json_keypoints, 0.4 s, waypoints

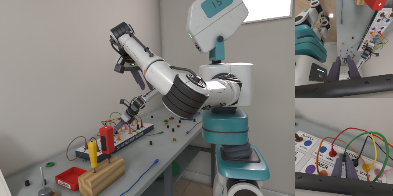R 677 -105 916, 71 1 -71, 1 -100 0, 11. L 349 205 1233, -6 -70 -71, 100 -9 0, 24. Base. Camera 115 989 1324, 28 -94 -17, -96 -28 -6
{"right": {"points": [591.9, -105.7, 1001.1, 676.3, -89.2, 916.0, 676.8, -120.1, 916.1]}, "left": {"points": [356.7, 289.3, 1318.7, 371.3, 203.3, 1233.5, 327.5, 207.0, 1233.5]}, "base": [0.0, 0.0, 0.000]}

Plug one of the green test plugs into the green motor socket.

{"right": {"points": [592.0, -105.7, 1004.1, 676.3, -82.6, 919.0, 676.9, -126.5, 919.0]}, "left": {"points": [356.0, 289.1, 1319.5, 370.6, 203.1, 1234.3, 326.9, 206.9, 1234.3]}, "base": [-0.1, -0.1, -0.001]}
